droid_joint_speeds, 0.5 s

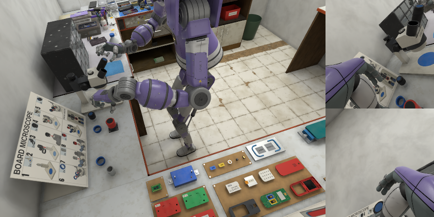R joints 4 41 -27 109 28 30 56, 406 -101 1018, 46 89 -8, 71 -31 63, 53, tips 15 12 125, 24 80 126, 7 80 125, -10 41 63. L joints 17 30 0 117 50 -64 -28, 462 207 952, 30 -8 -95, -74 62 -28, 60, tips 15 -10 124, 24 -84 125, 6 -86 125, -10 -40 66. Torso joints 508. Base. Camera 317 830 1584, -13 -63 -77, -95 29 -8

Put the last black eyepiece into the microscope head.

[-0.02, 0.44, 0.12, 0.23, -0.05, -0.44, -0.05, 0.45, 0.000, 0.000, 0.000, 0.000, 0.000, 0.000, -0.002, 0.000, 0.000, 0.000, -0.001, 0.002, 0.34, -0.25, -0.39, -0.45, -0.40, 0.13, -0.08, 0.35, 0.000, 0.006, 0.000, 0.000, -0.004, 0.000, 0.000, 0.000, 0.000, 0.000, 0.000, 0.000, 0.001, 0.000, 0.000, 0.000]
